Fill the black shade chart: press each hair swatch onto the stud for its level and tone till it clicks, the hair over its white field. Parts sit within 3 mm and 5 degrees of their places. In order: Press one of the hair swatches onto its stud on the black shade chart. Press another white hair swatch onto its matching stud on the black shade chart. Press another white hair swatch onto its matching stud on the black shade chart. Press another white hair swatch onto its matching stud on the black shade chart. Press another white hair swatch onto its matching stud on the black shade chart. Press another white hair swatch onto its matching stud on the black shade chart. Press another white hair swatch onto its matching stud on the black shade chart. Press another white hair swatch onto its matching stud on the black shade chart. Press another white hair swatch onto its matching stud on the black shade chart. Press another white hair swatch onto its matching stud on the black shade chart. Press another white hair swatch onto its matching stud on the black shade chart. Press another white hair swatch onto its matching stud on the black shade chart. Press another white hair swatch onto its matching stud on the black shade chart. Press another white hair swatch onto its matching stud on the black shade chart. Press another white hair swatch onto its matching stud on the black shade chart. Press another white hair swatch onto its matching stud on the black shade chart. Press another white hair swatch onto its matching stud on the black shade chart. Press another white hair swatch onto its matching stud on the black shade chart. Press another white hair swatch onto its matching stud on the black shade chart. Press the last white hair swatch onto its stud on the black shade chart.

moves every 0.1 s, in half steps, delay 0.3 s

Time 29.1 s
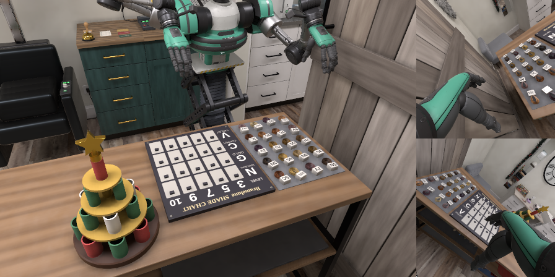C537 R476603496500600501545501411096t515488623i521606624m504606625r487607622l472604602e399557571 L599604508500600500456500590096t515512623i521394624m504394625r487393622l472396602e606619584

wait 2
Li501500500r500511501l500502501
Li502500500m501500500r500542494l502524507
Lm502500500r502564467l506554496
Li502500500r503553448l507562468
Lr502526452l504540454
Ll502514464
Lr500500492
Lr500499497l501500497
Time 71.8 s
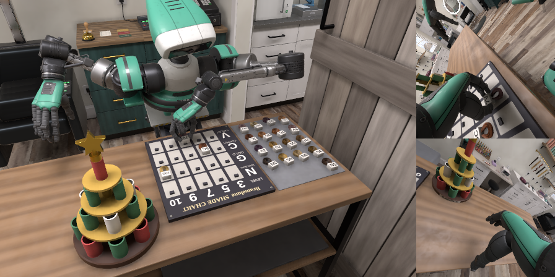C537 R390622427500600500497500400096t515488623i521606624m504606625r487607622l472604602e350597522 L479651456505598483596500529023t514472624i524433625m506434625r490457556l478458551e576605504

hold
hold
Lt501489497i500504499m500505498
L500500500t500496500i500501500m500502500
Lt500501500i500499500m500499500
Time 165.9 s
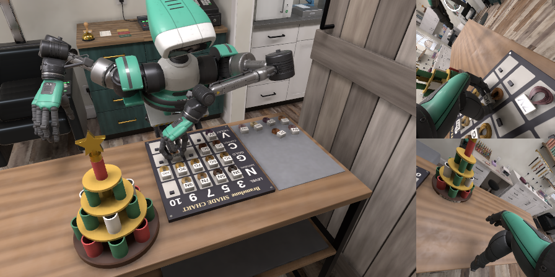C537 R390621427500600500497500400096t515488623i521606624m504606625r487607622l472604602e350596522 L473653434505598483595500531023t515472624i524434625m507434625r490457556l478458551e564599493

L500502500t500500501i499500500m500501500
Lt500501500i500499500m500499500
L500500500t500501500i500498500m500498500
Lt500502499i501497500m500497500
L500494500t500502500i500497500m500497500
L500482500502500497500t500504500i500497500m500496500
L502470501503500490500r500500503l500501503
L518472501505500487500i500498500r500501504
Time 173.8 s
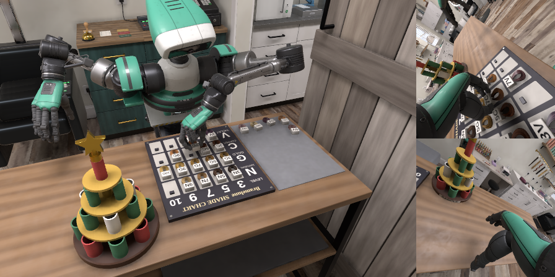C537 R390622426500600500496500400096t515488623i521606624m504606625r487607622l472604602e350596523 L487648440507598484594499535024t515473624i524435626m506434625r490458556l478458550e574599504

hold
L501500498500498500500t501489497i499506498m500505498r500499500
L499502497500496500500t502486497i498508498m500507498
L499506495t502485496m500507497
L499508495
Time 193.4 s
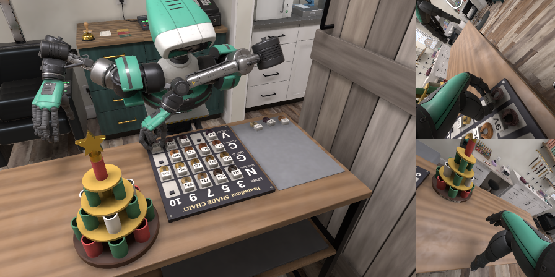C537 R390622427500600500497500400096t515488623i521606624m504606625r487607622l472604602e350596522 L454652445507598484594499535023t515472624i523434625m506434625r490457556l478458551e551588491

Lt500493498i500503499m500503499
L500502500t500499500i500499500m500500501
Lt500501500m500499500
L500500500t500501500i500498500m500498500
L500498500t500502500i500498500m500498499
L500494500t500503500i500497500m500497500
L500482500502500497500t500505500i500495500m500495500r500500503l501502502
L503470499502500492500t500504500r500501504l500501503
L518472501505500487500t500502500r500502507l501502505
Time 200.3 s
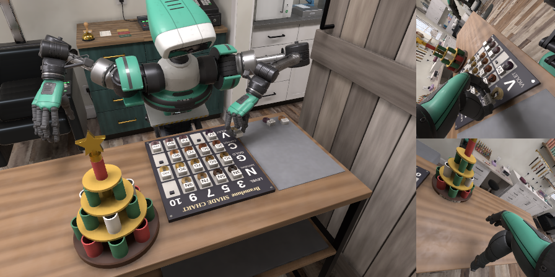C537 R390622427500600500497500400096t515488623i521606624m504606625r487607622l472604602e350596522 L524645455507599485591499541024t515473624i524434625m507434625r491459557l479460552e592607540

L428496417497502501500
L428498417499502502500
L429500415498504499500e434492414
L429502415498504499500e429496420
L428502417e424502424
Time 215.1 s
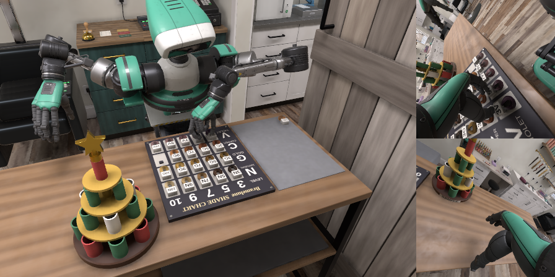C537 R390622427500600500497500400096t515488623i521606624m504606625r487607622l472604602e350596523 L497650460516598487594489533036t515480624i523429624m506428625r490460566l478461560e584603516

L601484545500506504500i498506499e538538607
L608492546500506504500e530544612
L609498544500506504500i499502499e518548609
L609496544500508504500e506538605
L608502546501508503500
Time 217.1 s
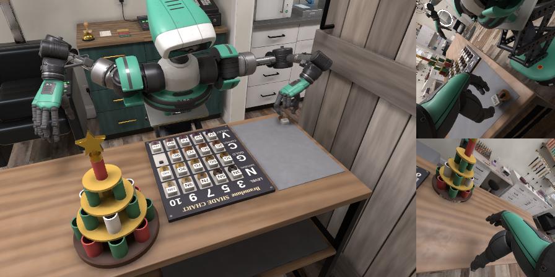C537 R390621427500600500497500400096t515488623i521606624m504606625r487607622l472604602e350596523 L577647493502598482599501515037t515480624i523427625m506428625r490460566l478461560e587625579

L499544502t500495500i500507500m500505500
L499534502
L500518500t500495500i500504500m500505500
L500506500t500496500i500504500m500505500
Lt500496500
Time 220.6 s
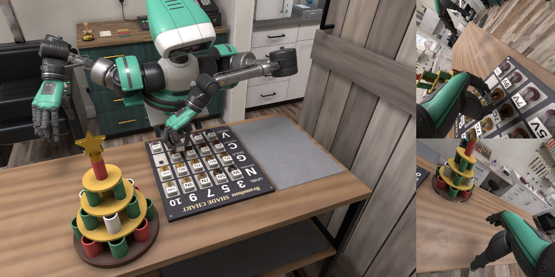C537 R390621427500600500497500400096t515488623i521606624m504606625r487607622l472604602e350596523 L473646437505599484595500531024t515473624i524434625m506434625r490457556l478459551e567598496

L483514486
L496504495
hold
hold
L498500499t501490498i499506498m500505498
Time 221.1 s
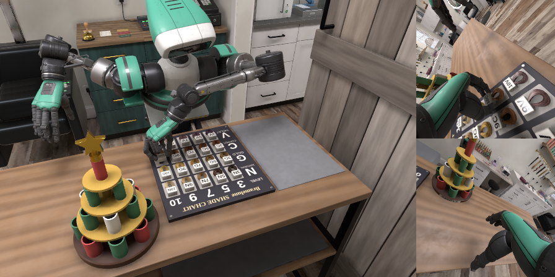C537 R390622427500600500497500400096t515488623i521606624m504606625r487607622l472604602e350596523 L461651430506599484594500534024t515473624i524434625m506434625r490457556l478459551e554598487

L498502496500498500500t501486497i499508498m500507498
L499504495
L499508495t502485496
L499512497
L500514500
L499510502
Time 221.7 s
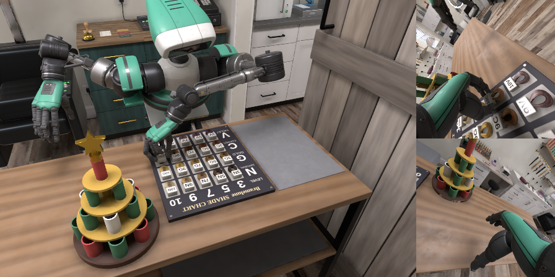C537 R390622427500600500497500400096t515488623i521606624m504606625r487607622l472604602e350596523 L461651429506599484594500535023t515473624i524435625m506435625r490457556l478459551e553598487

hold
hold
hold
L502502501t501493499i499504499m500504499
Lt500499500i500499500m500500501
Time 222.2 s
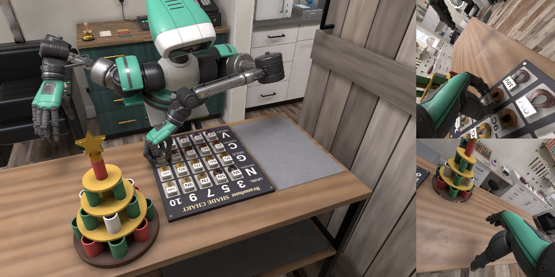C537 R390622427500600500497500400096t515488623i521606624m504606625r487607622l472604602e350596523 L460653429505599484594501535023t516473624i524435625m506435625r490457556l478459551e553599486

Lt500501500m500499500
L500500500t500501500i500498500m500498500
L500498500t500502500i500498500m500498499
L500494500t500503500i500497500m500497500
L499482502500500496500t500505500i500494500m500494500r500501502l500501501
L502470501503500490500t500504500i500495500m500495500r500502506l501502505
L518472501505500487500t500502500i500497500r500501505l500501504e490476506
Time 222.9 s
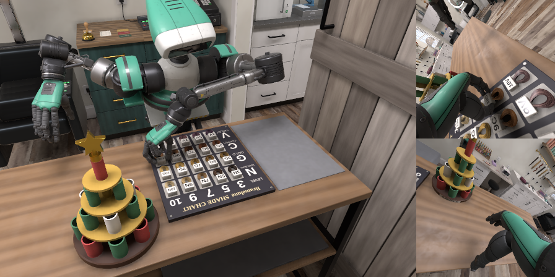C537 R390622427500600500497500400096t515488623i521606624m504606625r487607622l472604602e350596523 L460653429506599484594500535028t515475625i524432626m507432625r490457556l478459551e553599486

L534482501505500484500r500501503l500501503
L533496503504500486500r500500502l500500502
L522504501503500490500r500500502
L510514499r500500502
L503520499r500500502l500500502
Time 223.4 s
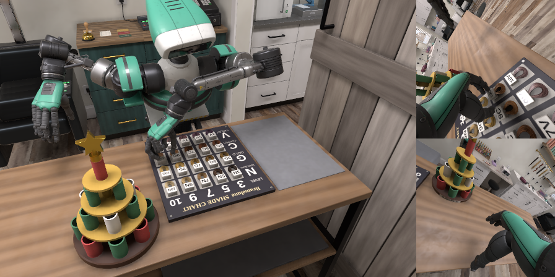C537 R390622427500600500497500400096t515488623i521606624m504606625r487607622l472604602e351596523 L465648429516598487593490535037t515479625i524427626m507427625r490459561l478460555e551595487

L500532500r500500502
L502546501r500500502
L506544501i501495502l501500501
L509542501i502492503r500501501l501500501
Li502491503
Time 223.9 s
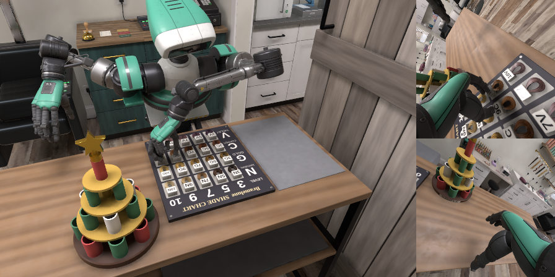C537 R390621427500600500496500400096t515488623i521606624m504606625r487607622l472604602e350596523 L466650429517598487593489535035t515479625i523432624m507427625r490459564l478460558e552596487

L511540502i503489504
L511534502t500502500i503485504m500498500
L511506502t500504500i503481504m500496500e491490499
L512476503i503480503e494480506
L531458506i503482502e515480518
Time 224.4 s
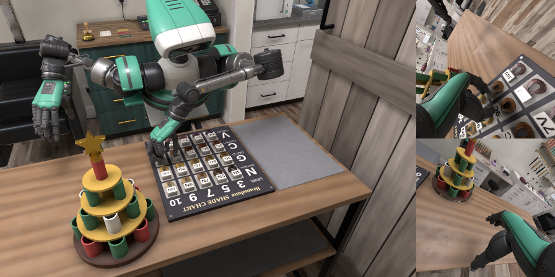C537 R390622427500600500497500400096t515488623i521606624m504606625r487607622l472604602e350596523 L466650429515598486593491535034t515479625i522433623m507427625r490460566l479461559e552597487

L557446514498500499500i501496500e543484534
L582450522499500502500i499507499e565494547
L597456524498500503500i498510499e573504554
L602462524500500504500e574512559
L604466523500500504500e570514563
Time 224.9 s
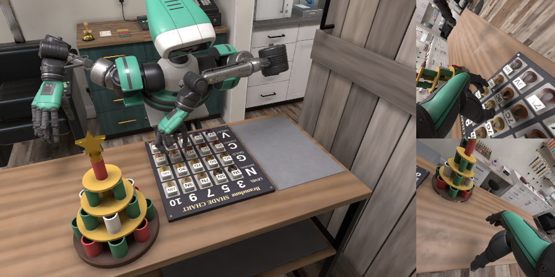C537 R390622426500600500497500400096t515488623i521606624m504606625r487607622l472604602e350596523 L475642431517598487593488535050t515483625i526414627m507423625r490460566l479461559e557594491

L603470525500502504500e565516567
L605472526498502503500
L606474524498500503500
L606476524500500504500
L608478525500500504500e536520562
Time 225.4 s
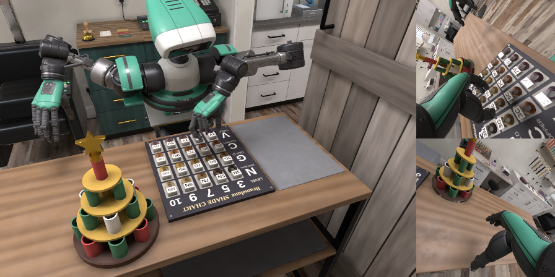C537 R390621427500600500497500400096t515488623i521606624m504606625r487607622l472604602e350596523 L502632437513598485594493534046t515483625i524423626m507423625r490460566l479461559e576596507

L608480525500500504500e532520565
L603482525500500504500e526520559
L595490523e520522549
L575498518501500503500e515520538
L556506511e510516527
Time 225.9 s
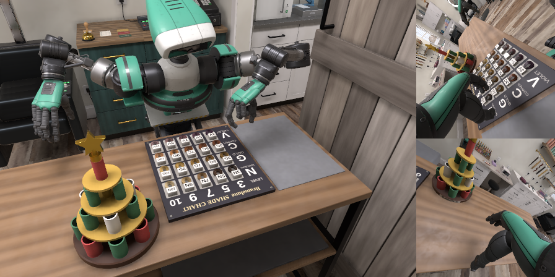C537 R390622427500600500497500400096t515488623i521606624m504606625r487607622l472604602e350596523 L530626444508598484594498534046t515483625i524423626m507423625r490460566l479461559e587603525

L529506505500500500500e505510515
Le501502505
L499502502500500500500
hold
L500500500
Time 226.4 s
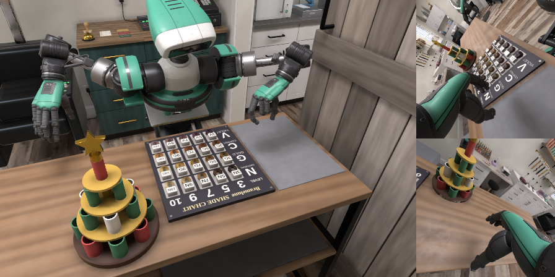C537 R391621427500600500497500400096t515488623i521606624m504606625r487607622l472604602e350596523 L545626447506598483594500534046t515483625i524423626m507423625r490460566l479461559e591607534

hold
hold
hold
hold
hold
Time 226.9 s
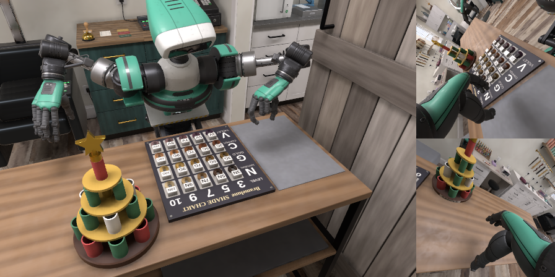C537 R390621427500600500497500400096t515488623i521606624m504606625r487607622l472604602e350596523 L545626448506598483594500534046t515483625i524423626m507423625r490460566l479461559e591607534

hold
hold
hold
hold
hold
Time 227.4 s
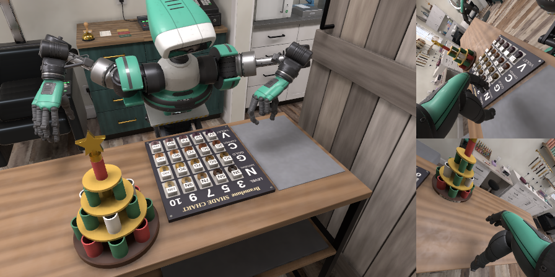C537 R390622427500600500497500400096t515488623i521606624m504606625r487607622l472604602e350596523 L545626447506598483594500534046t515483625i524423626m507423625r490460566l479461559e591607534

done
